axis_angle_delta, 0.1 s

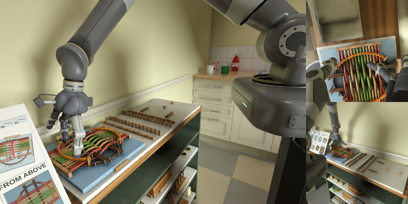R 691 106 107, 17 17 -97, 82 -58 4, 87, tips 0 -72 176, 30 124 157, 0 39 168, -30 121 160. Base. Camera 309 518 390, 20 -93 -31, -98 -20 -4

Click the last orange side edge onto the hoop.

position: -0.5 0.2 -0.1; rotation: -0.19 -0.15 -0.97 4.6; gripper: 7.8; thumb: 0.0 0.1 0.0; index: 0.0 0.0 0.0; middle: 0.0 -1.0 -0.8; ring: 0.0 0.3 -0.3
base: 0.0 0.0 0.0
